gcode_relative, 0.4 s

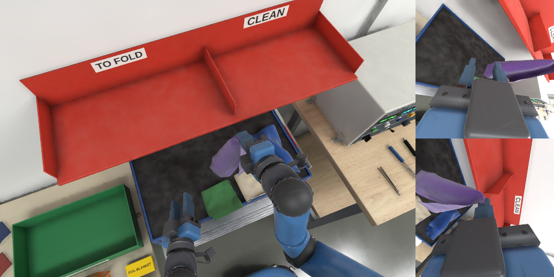R 635 -28 397, 88 0 -47, 47 0 88, 2. L 564 184 274, 88 -26 -41, 3 -81 59, 40. Base. Camera 390 156 991, 42 -14 -90, -37 -93 -2

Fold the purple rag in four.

T1 G91 G1 X0.0 Y0.0 Z0.0 A0.0 B0.0 C0.0 S0.0
T2 G91 G1 X-4.7 Y-3.9 Z-18.0 A10.5 B-3.2 C-11.4 S40.1
